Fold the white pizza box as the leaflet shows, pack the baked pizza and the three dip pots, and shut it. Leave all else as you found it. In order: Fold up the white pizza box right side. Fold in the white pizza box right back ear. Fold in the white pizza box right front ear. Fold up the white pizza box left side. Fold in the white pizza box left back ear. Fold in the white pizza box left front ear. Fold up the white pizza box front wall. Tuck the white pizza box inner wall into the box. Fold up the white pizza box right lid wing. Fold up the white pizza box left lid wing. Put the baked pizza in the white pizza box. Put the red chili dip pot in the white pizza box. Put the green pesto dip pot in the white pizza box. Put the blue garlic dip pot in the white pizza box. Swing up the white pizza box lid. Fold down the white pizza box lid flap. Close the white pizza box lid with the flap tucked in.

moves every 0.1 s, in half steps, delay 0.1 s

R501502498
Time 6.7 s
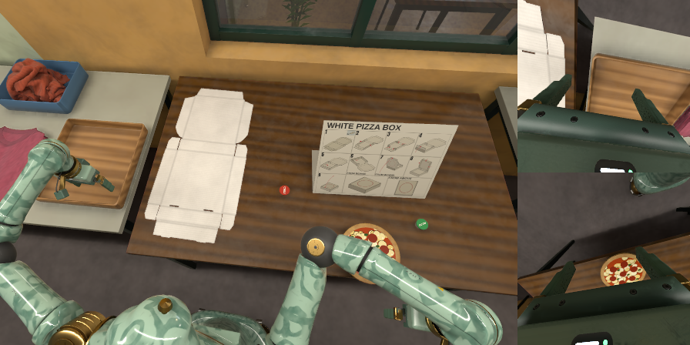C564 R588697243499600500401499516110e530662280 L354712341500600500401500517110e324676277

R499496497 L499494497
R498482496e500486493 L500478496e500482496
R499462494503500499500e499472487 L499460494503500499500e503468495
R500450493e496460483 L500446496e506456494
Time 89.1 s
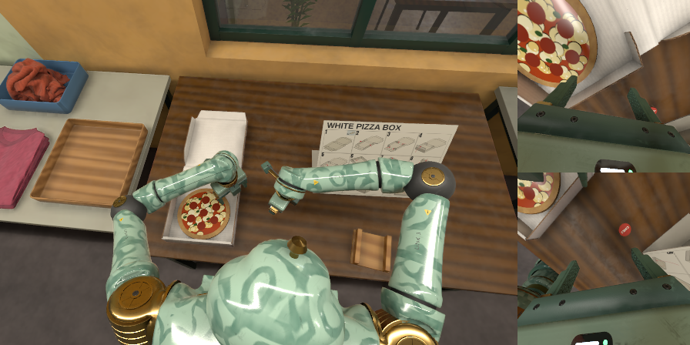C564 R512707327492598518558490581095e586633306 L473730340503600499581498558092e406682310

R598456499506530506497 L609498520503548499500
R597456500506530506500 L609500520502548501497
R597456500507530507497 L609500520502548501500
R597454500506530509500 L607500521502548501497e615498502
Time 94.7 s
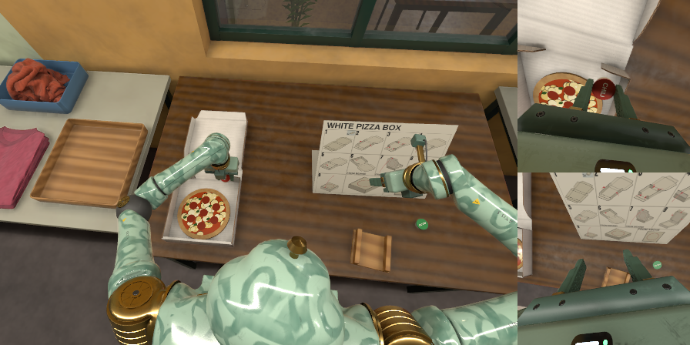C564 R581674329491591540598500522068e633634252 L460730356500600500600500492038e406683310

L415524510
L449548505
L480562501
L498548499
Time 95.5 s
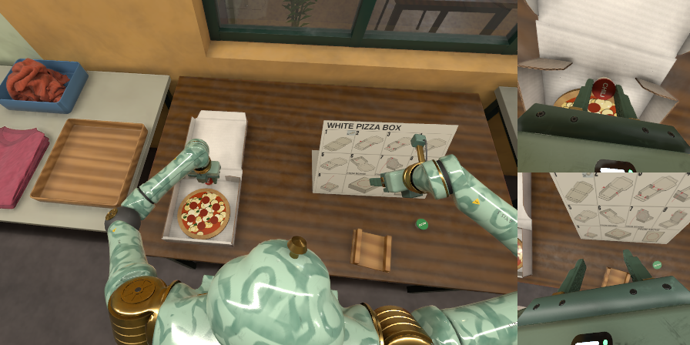C564 R581674329491591540598500522068e633634252 L445741357500600500600500492038e398687302

L497516501
L497528501
L498532499
L500524500500500500509
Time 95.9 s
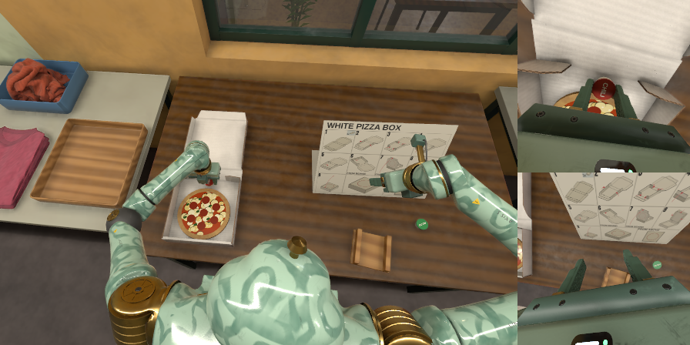C564 R581674329491591540598500522068e633634252 L445745358500600500600500492038e399688301

L500514500
hold
hold
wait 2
L500460500
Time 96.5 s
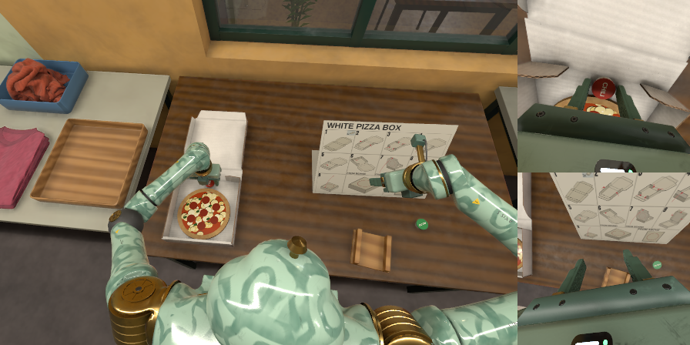C564 R581674329491591540598500522068e633634252 L445747358500600500600500492047e399689301

L504420498500500500503
L521412490500504500500
L541430476500508500500
L565448465500512500500
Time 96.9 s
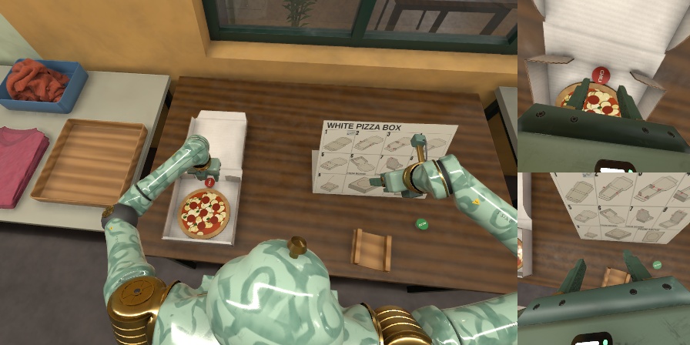C564 R581674329491591540598500522068e633634252 L447733356500600500600500490050e397684303

L582460457498516499504
L588466452498516499500
L588468452500516500503
L588468452500516500500
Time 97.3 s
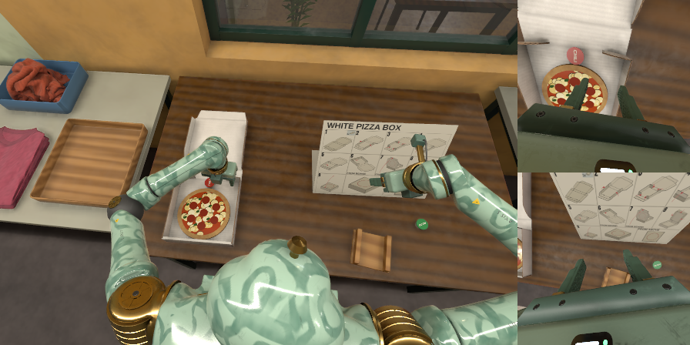C564 R581674329491591540598500522068e633634252 L464724348500600500598500480057e402680309

L590468453498518499503e556486531
L588466454498518499500e562484530
L588466452500516500503e566480530
L588468452500516500500
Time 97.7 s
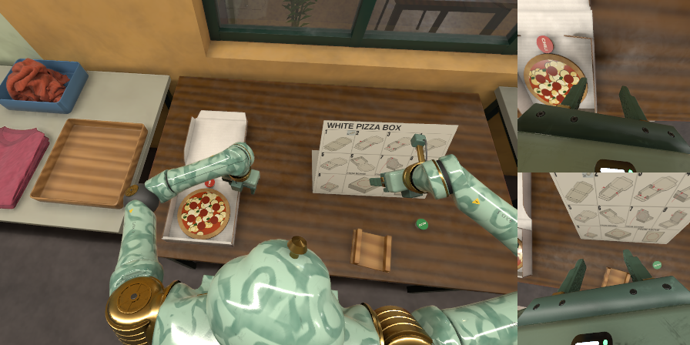C564 R581674329491591540598500522068e633634252 L482717338500600500595500468063e413677315

L588468452498516499500
L587468453498516499500
L587468453500516500505
L587468453500516500500
